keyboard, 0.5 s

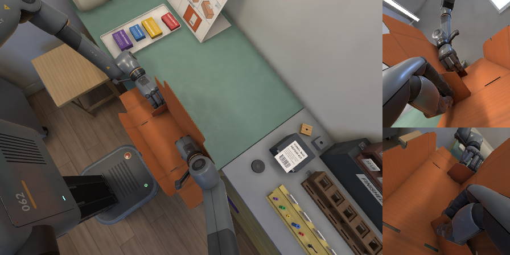R 17 771 88, 6 100 1, -48 2 87, 0, tips 20 34 123, 24 51 125, 6 43 120, -13 47 119. L -100 781 274, 45 72 -53, -47 69 55, 0, tips 15 -39 121, 24 -51 125, 6 -50 123, -13 -51 121. Base. Camera 1595, 5 97 23, 100 -6 0

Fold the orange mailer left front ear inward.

R> w1 L> a67 r16 w41 k1 q2 l1 thumb 0 7 2 index 0 -1 1 middle 0 2 0 B 0 0 0.1
